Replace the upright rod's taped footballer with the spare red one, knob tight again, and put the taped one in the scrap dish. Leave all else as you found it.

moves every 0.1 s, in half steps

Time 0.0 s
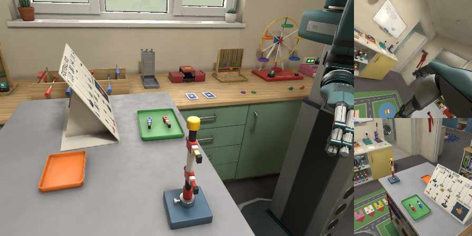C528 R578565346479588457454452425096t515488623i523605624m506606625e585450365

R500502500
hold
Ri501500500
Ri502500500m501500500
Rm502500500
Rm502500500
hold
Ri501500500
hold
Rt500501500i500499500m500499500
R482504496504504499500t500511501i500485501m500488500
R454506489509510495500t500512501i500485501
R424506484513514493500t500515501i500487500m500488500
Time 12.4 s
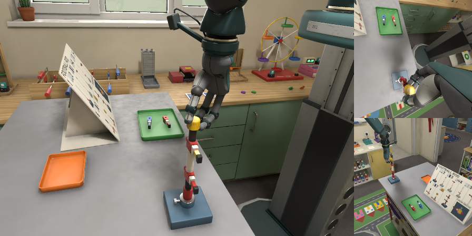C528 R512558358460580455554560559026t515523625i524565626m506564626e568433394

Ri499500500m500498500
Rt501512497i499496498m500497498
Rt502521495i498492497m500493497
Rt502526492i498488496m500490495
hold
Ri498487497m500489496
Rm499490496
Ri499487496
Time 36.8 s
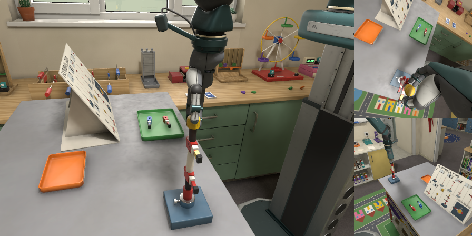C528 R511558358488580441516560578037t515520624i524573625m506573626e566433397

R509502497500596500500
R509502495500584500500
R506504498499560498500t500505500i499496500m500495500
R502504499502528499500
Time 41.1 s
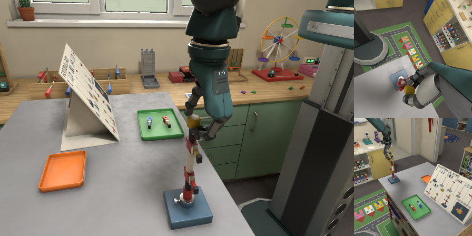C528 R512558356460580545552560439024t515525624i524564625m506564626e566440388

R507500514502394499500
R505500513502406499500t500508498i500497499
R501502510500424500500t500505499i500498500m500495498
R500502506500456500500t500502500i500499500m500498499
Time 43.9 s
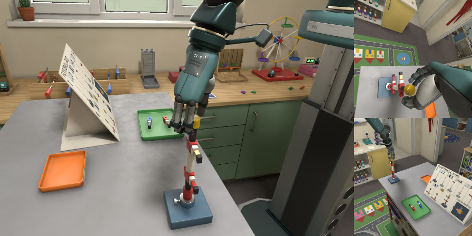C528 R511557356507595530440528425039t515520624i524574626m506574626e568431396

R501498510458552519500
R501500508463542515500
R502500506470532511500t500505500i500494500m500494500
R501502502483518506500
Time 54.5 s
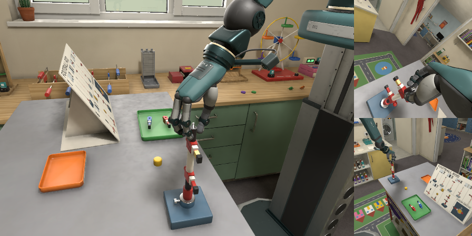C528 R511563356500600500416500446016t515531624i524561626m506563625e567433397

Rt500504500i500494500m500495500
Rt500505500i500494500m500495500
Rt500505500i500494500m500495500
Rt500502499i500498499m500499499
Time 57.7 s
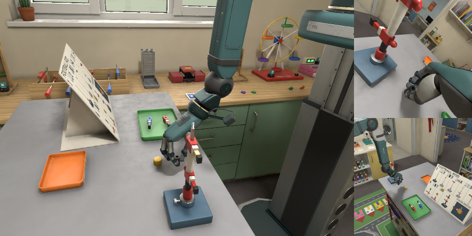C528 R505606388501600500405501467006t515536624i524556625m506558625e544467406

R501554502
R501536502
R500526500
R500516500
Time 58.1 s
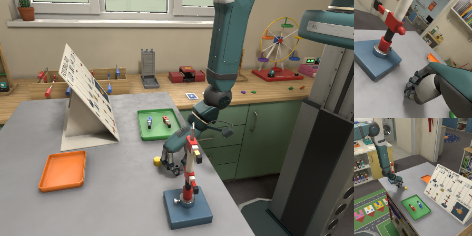C528 R506615388501600500405501467006t515536624i524556625m506558625e543476406

hold
hold
Rt501507498i499495498m500496498
Rt500502499i500498499m500499499
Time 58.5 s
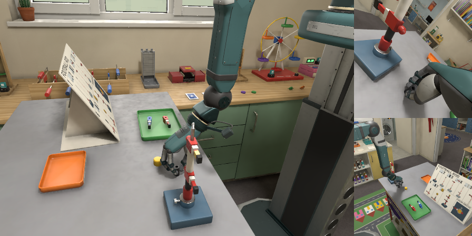C528 R505615388500600500405500467006t515536624i524556625m506558625e543476406

Rt500499500i500501500m500501500
Rt500497500i500504500m500504500
Rt500495500i500506500m500505500
Rt500491500i500512500m500509500
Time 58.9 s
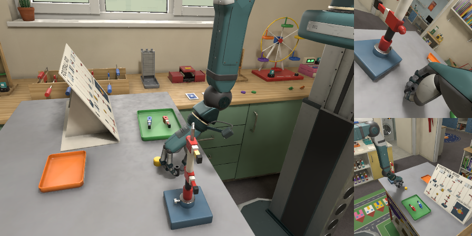C528 R505615388501600500405500467015t515531624i525560625m506562625e543476406

Rt500494500i499509500m500507500
Rm501504500
R500498500
R500476500
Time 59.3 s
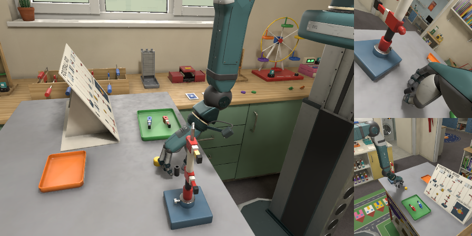C528 R506615388501600500405501467026t515527624i524568625m506568625e543476406

R499450498t500496500i500503500m500503500
R499426496496504499500
R500410494493508498500
R501400491491510499500
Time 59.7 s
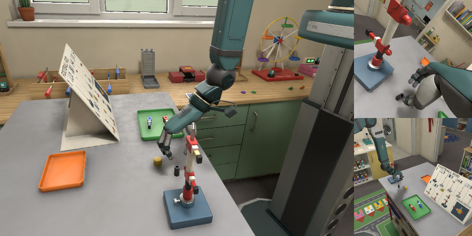C528 R505598387501600497404500471032t515523624i524570625m506571625e546462406

R503396490491510499500
R503396490490510497500
R500394489490512497500
R500394489490512497500
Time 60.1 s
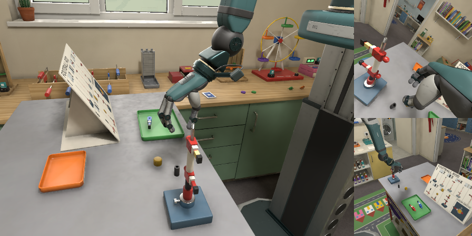C528 R506578385501600490402499478033t515523624i524571625m506571625e554442408

R504396486490510497500
R507400476490508497500
R508406461490504497500
R509430442492498496500
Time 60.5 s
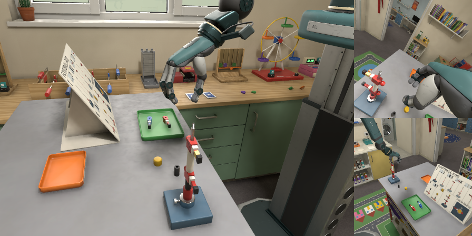C528 R507553379502598482401499484033t515523624i524571625m506571625e567425411

R512458426495492498500
R513486417497486499500
R514504414497484499500
R513514423499486498500
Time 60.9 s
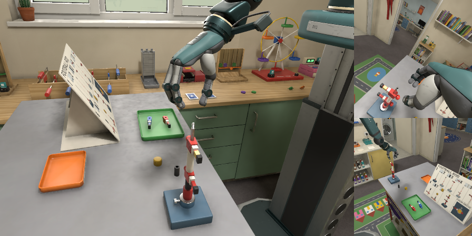C528 R510550364505598481403500476033t515523624i524571625m506571625e571423405

R510514439500488500500
R507510466
hold
R501502497
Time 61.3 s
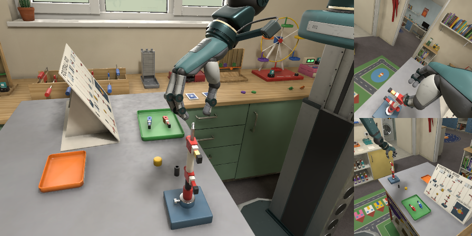C528 R511552356506598481405500470033t515523624i524571625m506571625e571425401

hold
R501506497
R499522498
R500538500500500500500
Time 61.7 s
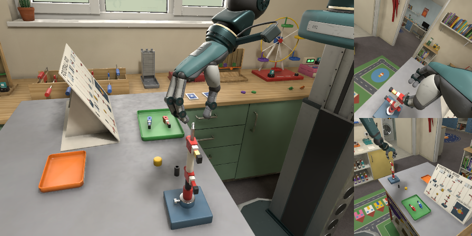C528 R511555356506598481405500470033t515523624i524571625m506571625e570426400

R500550500
R500554500
R500554500
R500548500
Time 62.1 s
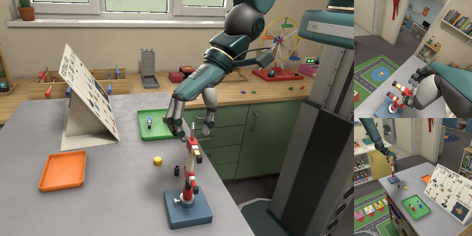C528 R511566356506598481405500470033t515523624i524571625m506571625e565434397

R500538500
R501528502
R501518502
hold
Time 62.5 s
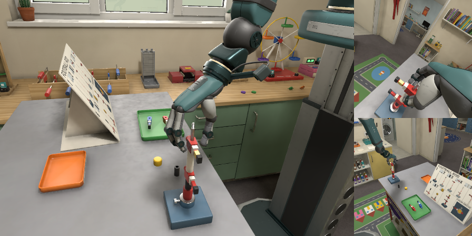C528 R511570356506598481405500470033t515523624i524571625m506571625e562438395

hold
Rt501504500i500496500m500496500
hold
Ri500496500
Rt500503500i500496500m500496500
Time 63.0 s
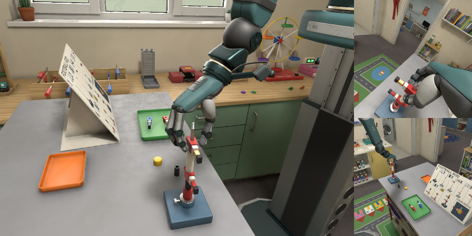C528 R511570356506598481405500470026t515526624i524567625m506567625e562439395

Ri500496500
Rt500503500i500496500m500496500
Ri500496500m500496500
Rt500503500i500496500m500496500
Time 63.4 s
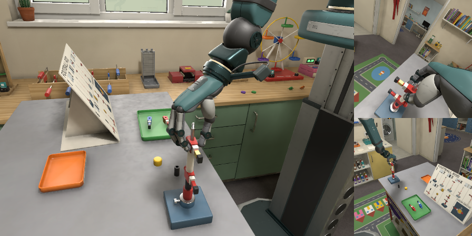C528 R511570356506598481405500470019t515529624i524563625m506563625e562439395

Rt500503500i500496500m500496500
R500502500t500503500i500498500m500501500
Rt500503500i500501500
Rt500503501
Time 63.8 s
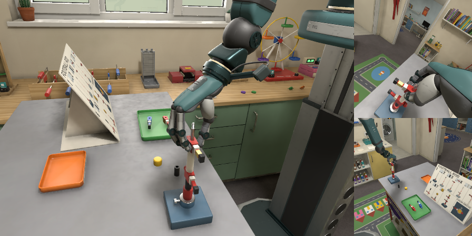C528 R511570356506598481405500470014t515532624i524560625m506562625e562439395

Rt500503499i500497499m500496499
Rt501508497i499493498m500493498
Rt501513495i499491497m499491497
hold
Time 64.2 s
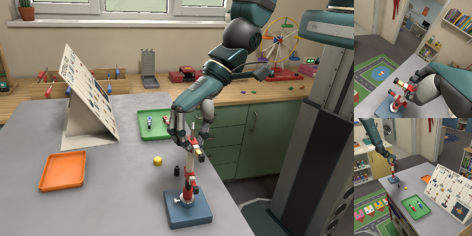C528 R511570356506598481405500470011t516533624i524559625m507561625e562439395

Rt501513496i499493498
hold
hold
hold
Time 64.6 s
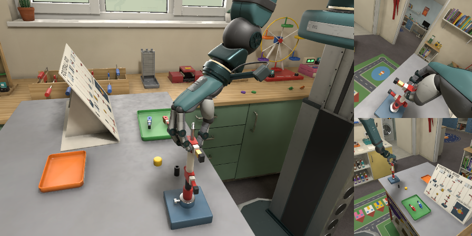C528 R511570356506598481405500470011t515534624i524559625m506560625e562439395

hold
hold
hold
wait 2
R501482502
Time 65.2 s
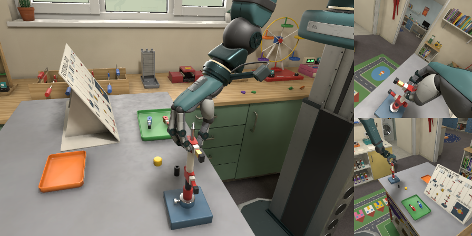C528 R511570356506598481405500470011t515534624i524559625m506560625e562439395

R501460502
R501448502
R501446502
R500446500
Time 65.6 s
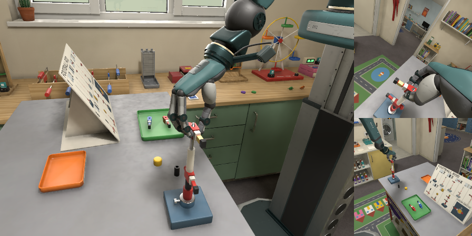C528 R511561356506598481405500470011t516534624i524559625m506561625e567431398

R500446500
R500454500
R500464500
R500482500
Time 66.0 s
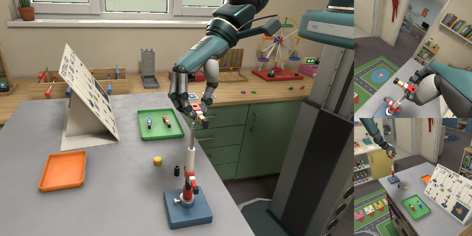C528 R511550356506598481405500470011t515534624i524559625m506560625e572424401

hold
hold
hold
B502500496
B506500483
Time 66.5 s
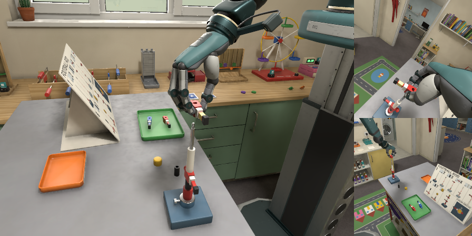C528 R511550356506598481404500471011t515534624i524559625m506560625e572424402

B513500465
R496504501 B519499449
R494504502 B523499438
B524499434
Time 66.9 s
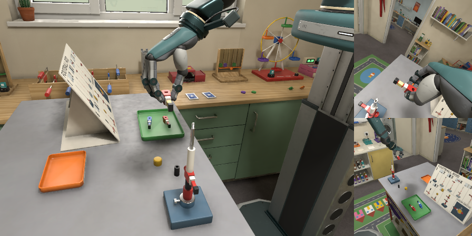C528 R494550372503598481401500484011t515534624i524559625m506560625e561424408

B524499436
B521499443
B516499456
B510500474
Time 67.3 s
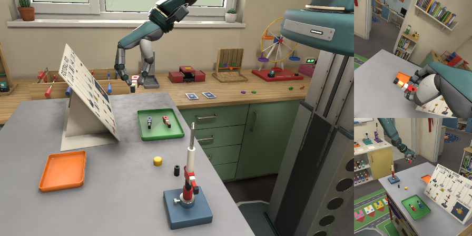C528 R476550393500598480400500500011t515534624i524559625m506560625e549424419

R504500499
hold
hold
R500502500
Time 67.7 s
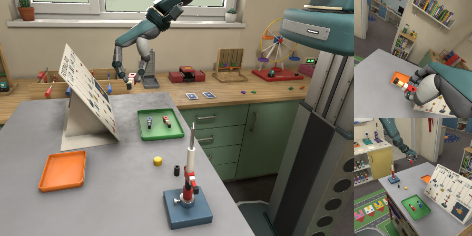C528 R475549395500598480400500502011t515534624i524559625m506560625e547424419

hold
hold
hold
R474516499499500504500
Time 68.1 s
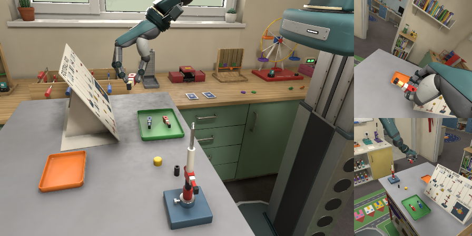C528 R475550395500598480400500502011t515534624i524559625m506560625e547424419

R444530497499500509500
R421544494500500513500
R411548493499498515500
R406550493500498517500
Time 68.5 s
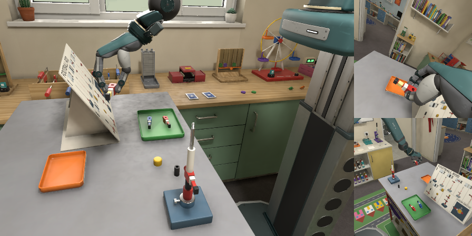C528 R462556394494598480400494501011t515534624i524559625m506560625e538435418

R406552493500498517500
R409560494500500517500
R413568495499500515500
R424576495500500513500
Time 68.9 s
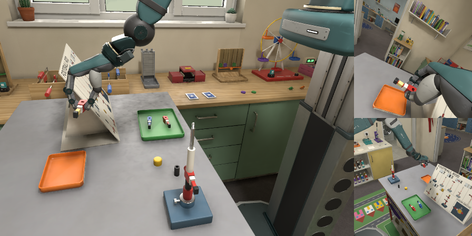C528 R442568392483597480401483500011t515534624i524559625m506560625e528454417

R437582497500500513500
R450586496
R459590498500500506500
R468596501
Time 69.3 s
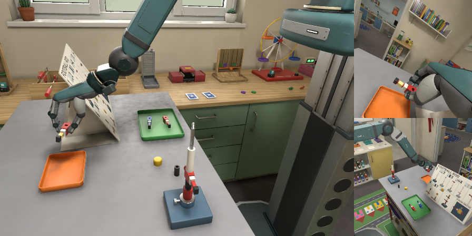C528 R428587391477595480403477500011t515534624i524559625m506560625e522476416

R479596501499500504500
R485582501
R489562500
R494536502
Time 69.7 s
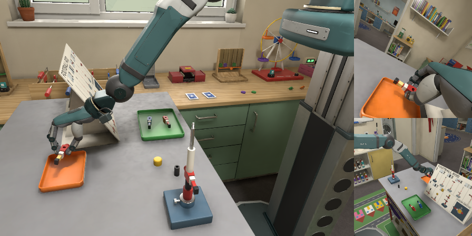C528 R425603390476595480403476500011t515534624i524559625m506560625e523497417

Rt500513496i498492498m500494498
hold
hold
hold
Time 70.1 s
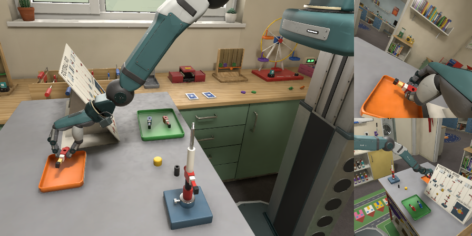C528 R425605391476595480403475500011t515534624i523558626m506561625e523499417

hold
R498502501
hold
hold
hold
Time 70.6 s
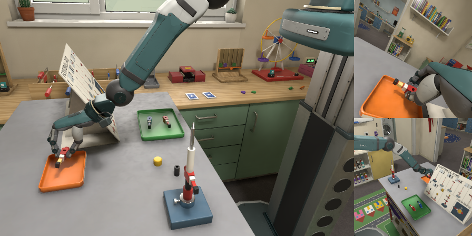C528 R424605391476595480403475500011t515534624i523558626m506561625e523499417

R496520499
R493538498
R495546498
R497538499
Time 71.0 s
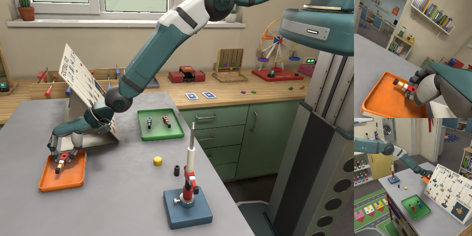C528 R423611390476595480403475500011t514534624i523558626m506561625e525508417

R498530501
R499522503
R501514502
hold
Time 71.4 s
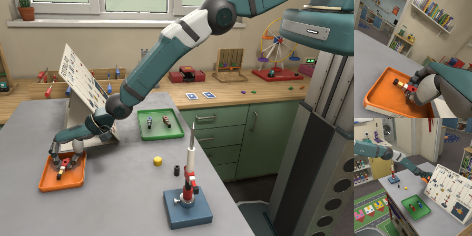C528 R423616390476595480403475500011t514534624i523558626m506561625e527515418

hold
Rt501510497i499495498m500495498
Rt500503499i500498499m500498499
Rt500499500i500501500m500501500
Rt500497500i500503500m500503500
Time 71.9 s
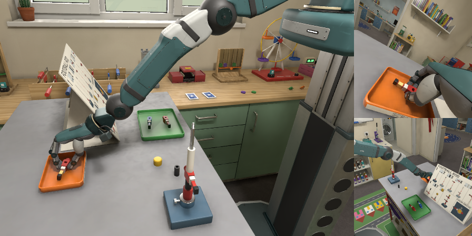C528 R423616390476595480403475500013t514532624i524559626m506562625e527515418

Rt500496500i500505500m500505500
hold
Ri500505500
hold
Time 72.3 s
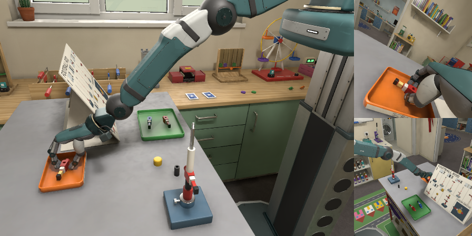C528 R423616390476595480403475500021t514529624i524565625m506566625e527515418

R498498501
R500474500
R507448502t501494500i500505500m500505500
R518434502
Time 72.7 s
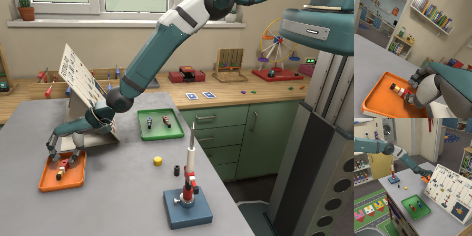C528 R424608391475595480403475500027t515526624i523568626m506568625e525506417

R535434503501498497500
R563448505503496497500
R591464506504494494500t500499501
R606476507506494494500
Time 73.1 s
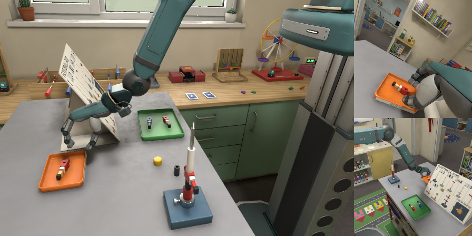C528 R439598392477596482403476497033t515523624i524571626m506571625e522482416

R610480506506492494500
R612484505506492494500
R612486505506492494500
R614486504506492494500
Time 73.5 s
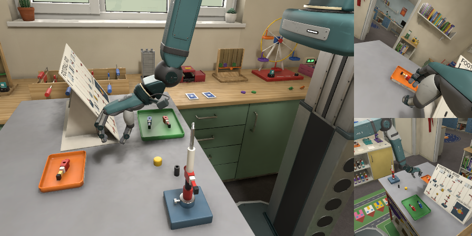C528 R460594394481597484403479492033t515523625i524571626m506571625e524467414

R614484504506492494500
R612484505506492494500
R611484503506490494500
R613486496507488495500
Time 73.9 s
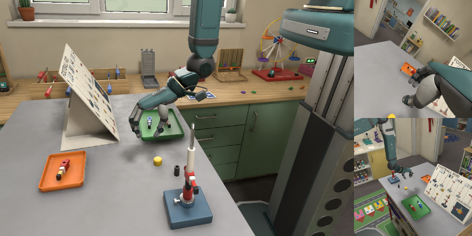C528 R487589396485598488403484484033t515523625i524571626m506571625e528456413

R612488488507484495500
R611492478507480495500
R609492466507478495500
R605496454507472495500
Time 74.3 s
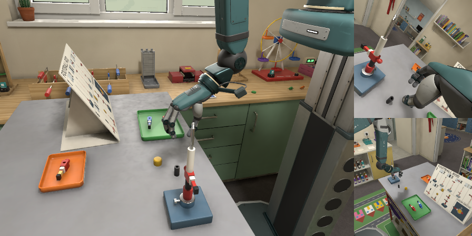C528 R510587391489599491406487469033t515523625i524571626m506571625e532452406

R601498443507468495500
R593500433508466497500
R586502425508464497500
R578506420506462498500
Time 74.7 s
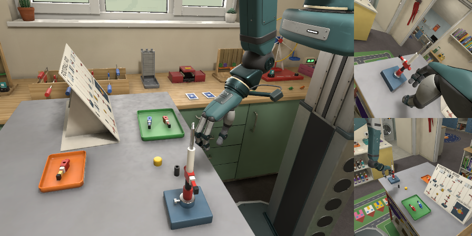C528 R529586378493600495417491445033t515523625i524571626m506571625e539451392

R574508415506462498500
R571508413506462500500
R571508413504462501500
R574512415504462501500
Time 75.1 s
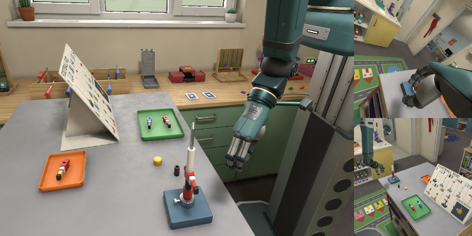C528 R543588361493600497435493424033t515523625i524571626m506571625e551450378

R579516419506462500500
R587518422504462501500
R592520429504462501500
R592522436504464501500
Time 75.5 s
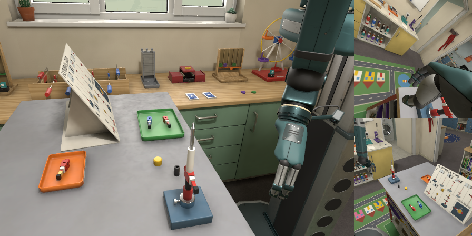C528 R561591346493600499459497409033t515523625i524571626m506571625e565452366

R593526444503466501500
R593528452503466501500
R596530460503466501500
R598532465503468501500
